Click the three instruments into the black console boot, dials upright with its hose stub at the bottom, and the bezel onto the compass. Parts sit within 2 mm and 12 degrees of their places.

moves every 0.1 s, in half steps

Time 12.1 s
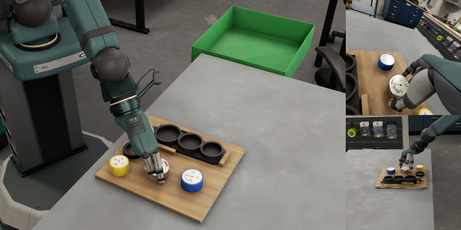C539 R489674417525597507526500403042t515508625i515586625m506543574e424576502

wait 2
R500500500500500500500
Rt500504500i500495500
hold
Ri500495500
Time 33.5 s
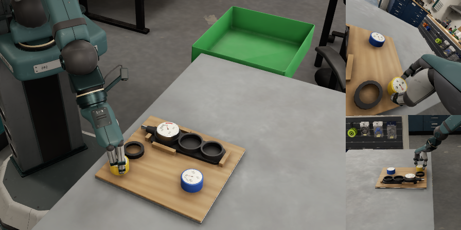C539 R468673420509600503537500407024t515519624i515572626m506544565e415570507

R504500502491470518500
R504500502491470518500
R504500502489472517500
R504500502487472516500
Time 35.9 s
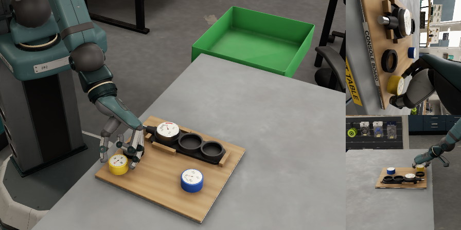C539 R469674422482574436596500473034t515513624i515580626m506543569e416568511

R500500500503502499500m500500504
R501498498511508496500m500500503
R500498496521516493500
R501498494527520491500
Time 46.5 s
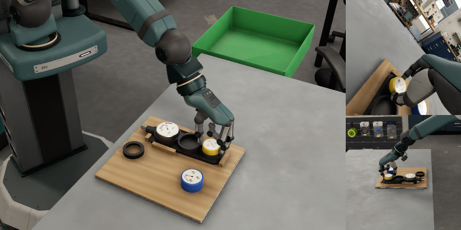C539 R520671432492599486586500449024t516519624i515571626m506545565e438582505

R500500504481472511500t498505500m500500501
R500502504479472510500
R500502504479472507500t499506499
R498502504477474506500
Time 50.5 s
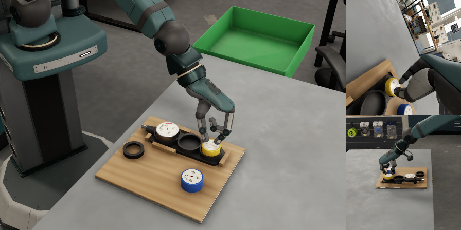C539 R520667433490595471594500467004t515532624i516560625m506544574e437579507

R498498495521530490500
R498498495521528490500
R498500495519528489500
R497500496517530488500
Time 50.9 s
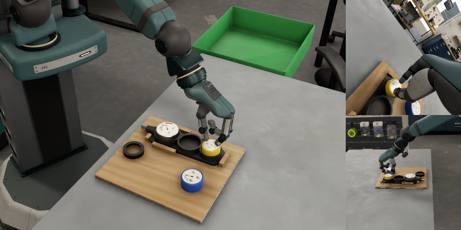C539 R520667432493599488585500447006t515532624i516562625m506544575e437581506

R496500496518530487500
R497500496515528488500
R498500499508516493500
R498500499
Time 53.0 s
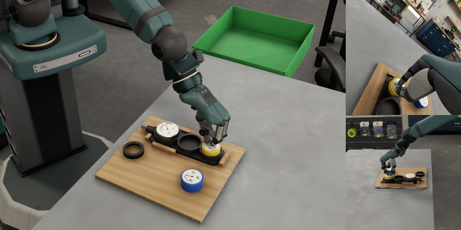C539 R519669433500600499573499432000t514538622i517553623m507544566e437582505

Rt501500501i499504501m500500497
R500538496t501499501i499504501m500500499
Rt501498501i499505501m500500501
Ri499505502m500500503
Rt501499501i499503501m500500503
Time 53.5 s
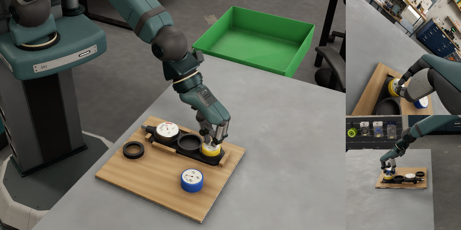C539 R519669433500600499573499432000t514537622i517554623m507544567e437582505

R500534496t501501501i500501501
R500512496t501496502i499507502m500500502
R499492497t501486502i499517502m500500502
R501488498497496501500t500479502i498522502
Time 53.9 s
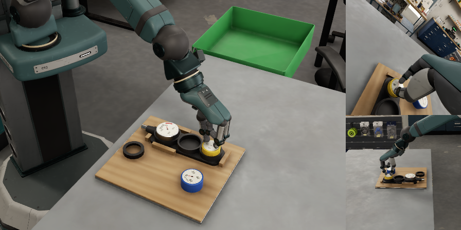C539 R520668432499600500573500432010t515529624i516565625m507544569e437581505

R500490500495494502500t500482501i499519501m499500502
R500496500496492503500t500490500i500509500m499500502
R500500500496492504500m500500505
R500500500496492504500
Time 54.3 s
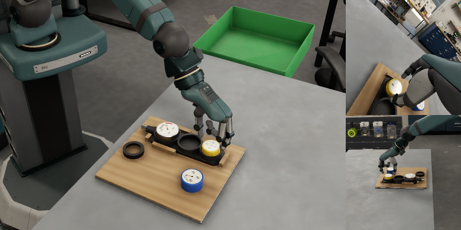C539 R519667432497600496577500436030t515516624i515578625m506544573e437581505

R502500501496492504500
R502502501494492504500
R500502500494492504500
R500500500496492504500
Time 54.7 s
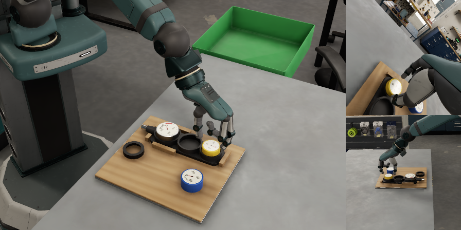C539 R519667432495600492581500442030t515516624i515578625m507544575e437581505

R502502501496492503500
R502512501
R499522502497498501500
R500522500
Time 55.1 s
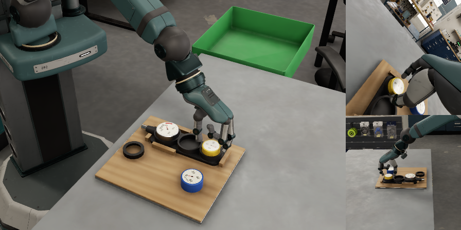C539 R520670432494599490583500444030t515516624i515578625m507544575e437581505

R500514500500500500500
R500508500
hold
hold
Rt500506500i500495500
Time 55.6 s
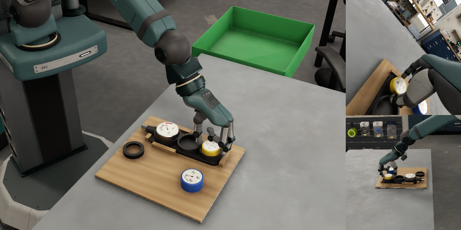C539 R520671432494599490583500444030t515516624i515578625m507544575e438582505

hold
Rt500506500i500495500
Rt500500499i500495500
Rt500503499i500496499m500500499
Rt500507499i500493499m500500497
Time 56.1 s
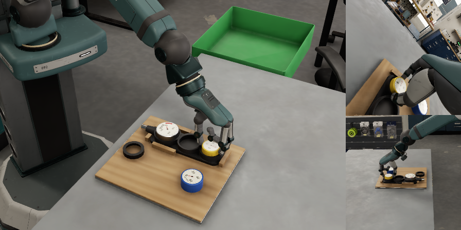C539 R520671432494599490583500444024t515520624i515573625m507544574e438582505

Rt501512498i501490498
R500498500m500500497
R500494500i501490498m500500497
R500492500m500500497
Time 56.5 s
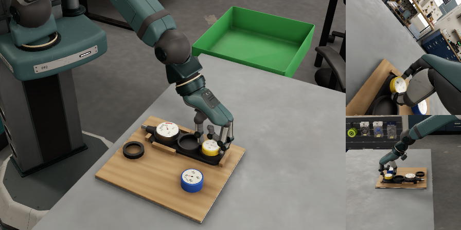C539 R520671432494599490583500444023t515521624i515573625m507544570e438582505

R500492500m500500497
Rm500500497
hold
Rt500511498m500500497
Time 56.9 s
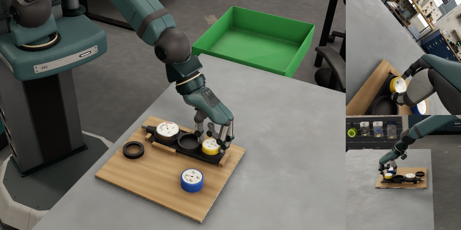C539 R520670432494599490583500444023t515521624i515572625m507544567e438582505

hold
Rm500500497
R498504499
R498508499t500508499i501493499m500501499
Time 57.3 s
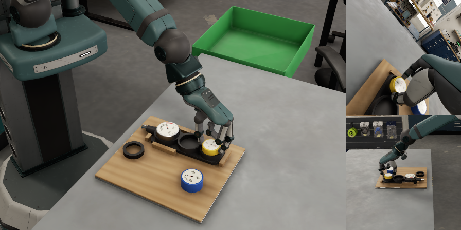C539 R520671432494599490583500444023t515521624i515572625m507544563e438582505

Rt500503500i500497500m500500501
Rt500499500i500501500
R499500502t500497500i500503500
Rt500495500i500504500
hold
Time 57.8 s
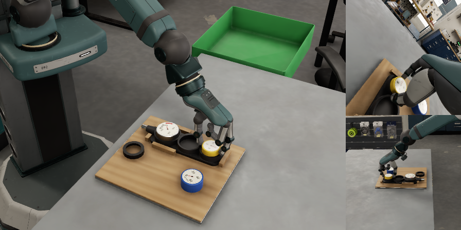C539 R520671432494599490583500444027t515518624i515576625m507544565e438582505

Rt500498500m500500502
Rt500499500m500499506
R500498500m500500506
R500482500i500501500m500500506
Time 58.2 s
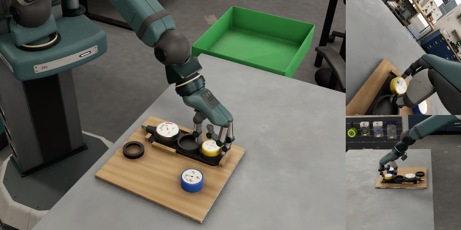C539 R520671432494599490583500444030t515516624i515577625m507543570e438582505

R499468497499498502500t500495500i500506500m500500504
R494470486494492504500t500494500
R486484470487484507500m500500502
R475494452484484510500
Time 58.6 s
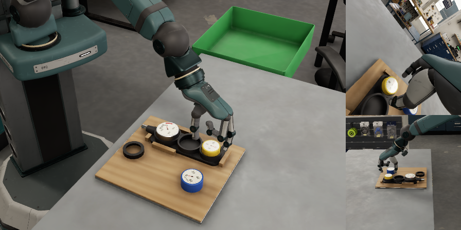C539 R518666429491598485586500449038t515511624i515583625m507543574e436581505

R466498438481486511500
R464500433479486510500
R465504435480486508500
R472506452480486508500
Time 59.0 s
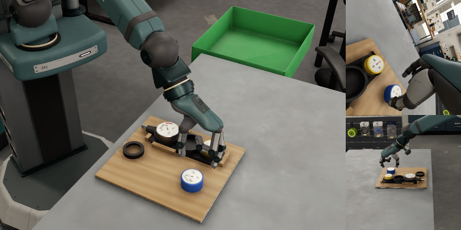C539 R511666415487594470591500459039t515510624i515583625m507543574e435583500

R481508470482484509500
R491504487488490505500
R496502494495496502500
hold
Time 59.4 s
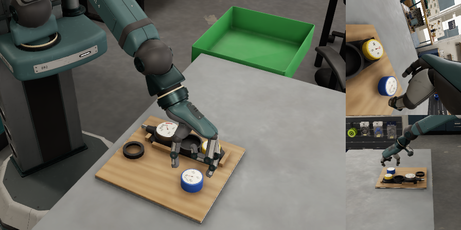C539 R509667410486591460594500466039t515510624i515583625m507543574e434584499

hold
R499510502
R499520502
R501526503
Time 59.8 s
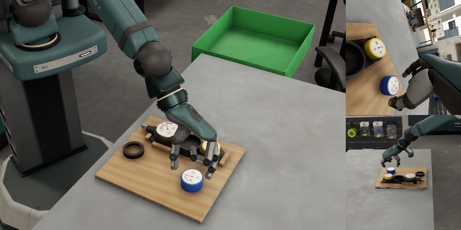C539 R508669410486591460594500466039t515510624i515583625m507543574e434584499

R499528502
R500522500
R500514500
hold
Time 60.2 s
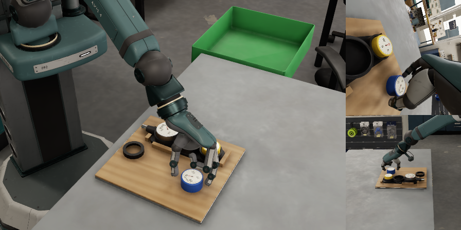C539 R508673410486591460594500466039t515510624i515583625m507543574e435585498

hold
Rt500506500i500495500
hold
Rt500506500i500495500
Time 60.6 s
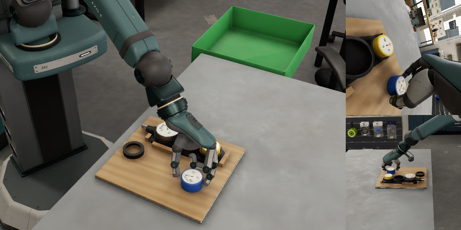C539 R508674411486591460594500466032t515514624i515579625m507543574e435585498

Rt500504500i500495500
Rt500503500i500494500
Rt500503500i500494500
Ri501497500
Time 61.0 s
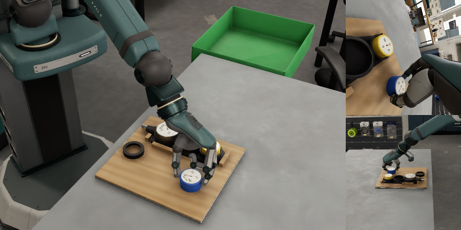C539 R508674411486591460594500466028t515516625i515575626m507543574e435585498

Rt501507499i501494499m500500498
Rt501511498i501490498m500500497
Rm500500497
Rt501512498i501489498m500500497
Rm500500497
Rm500500497
hold
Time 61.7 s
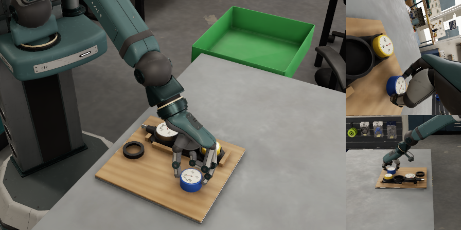C539 R508674411486591460594500466027t515517624i515574625m507544568e435585498

Rm500500497
R500500500503502499500t500510499m500500497
R499498497511512496500t500509499i501491499m500500497
R500498496518522491500t500508499i501492499m500500497
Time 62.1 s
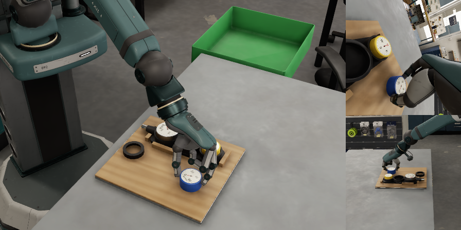C539 R508673410486593466592500461027t515517624i515575625m507544565e435586497

R501498494522526488500i501493499m500501498
R500500496522528488500t501507499
R497500496520528488500i501493499m500501500
R497498496518528487500m500500501
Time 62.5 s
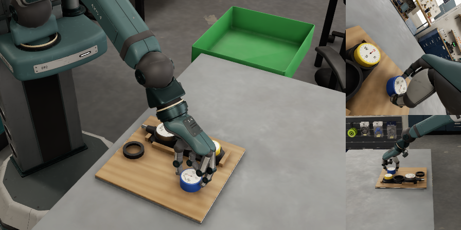C539 R508674410489598484581499442028t515517624i515575625m507545564e436588495

R497498496518528487500i501494499
R499500497518528487500m500500501
R497500496516530486500t501506499i500494499m500500501
R497500496514530485500
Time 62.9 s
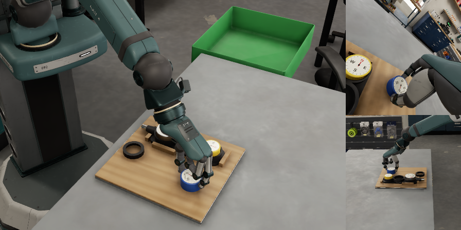C539 R508673410498600498566500425028t515517624i515575625m507545565e436589494

R497500496513530484500t501506500m500500501
R496502498511530483500
R494502499511528483500
R494500499512528481500
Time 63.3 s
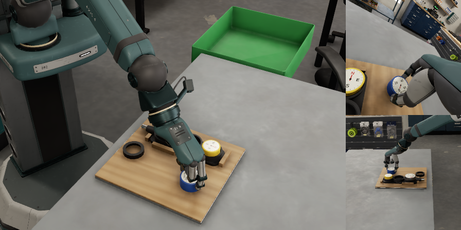C539 R508674410511599506548500412028t515517625i515575625m507545566e434588494

R496500498510530480500
R496500498508528479500
R496500500506528479500
R496502500507528477500
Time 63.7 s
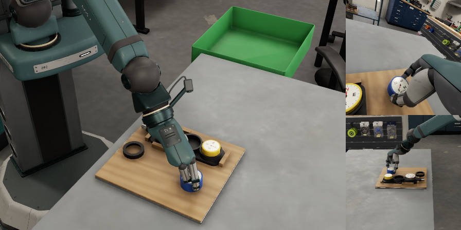C539 R508673410529595508528500404028t515517625i515575625m507545566e433586495

R496502500505526476500
R495502502505526476500
R495502502504526475500
R495504502503524472500
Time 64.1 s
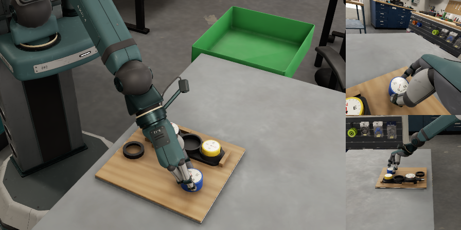C539 R507674410548588504509500400028t515517625i515575625m507545566e431584496

R495504502501522471500
R495502502501518476500
R499496502501504494500
R503492499500490513500
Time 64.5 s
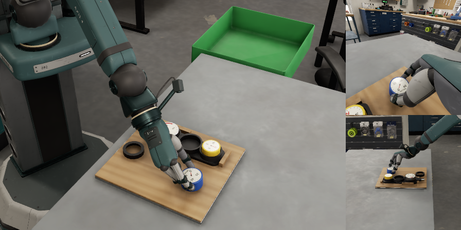C539 R507673410557582500501500400028t515517625i515575625m507545566e430583497

R504488497500482522500
R504484500500482522500
R503470513500488513500
R500458527500492504500
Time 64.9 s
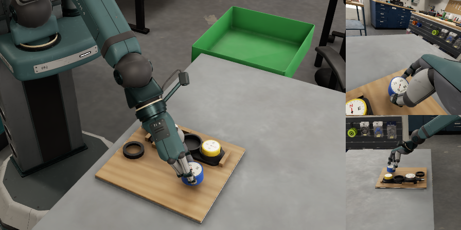C539 R507669412545589505511500401028t515517625i515575625m507545566e430582498

R499458555499492502500
R500470580500490500500
R501482592500490500500
R500494589500490500500
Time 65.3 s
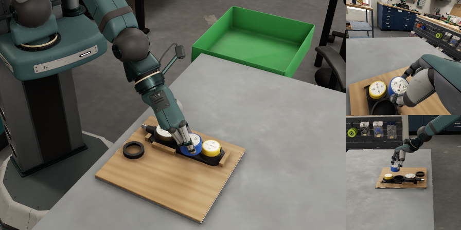C539 R507663429545589508518499402028t515517625i515575625m507545566e426573508

R502504572502490501500
R501508552502492501500
R502514528
R502516510
